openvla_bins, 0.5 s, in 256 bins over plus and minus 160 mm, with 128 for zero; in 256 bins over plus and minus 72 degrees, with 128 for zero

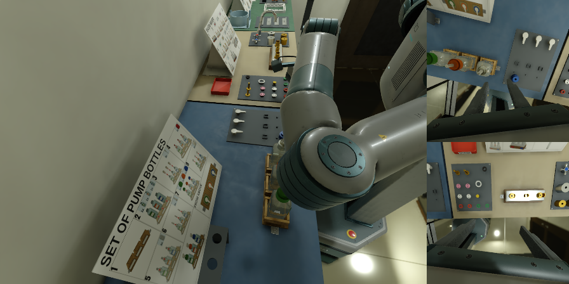R 438 -575 944, 7 64 77, 36 -73 58, 128. L 258 -74 649, 7 65 76, -16 -74 65, 52. Base. Camera 662, -7 -64 -77

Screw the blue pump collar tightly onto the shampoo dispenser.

128 128 128 128 128 128 255 151 132 215 125 98 94 103 128 128 128
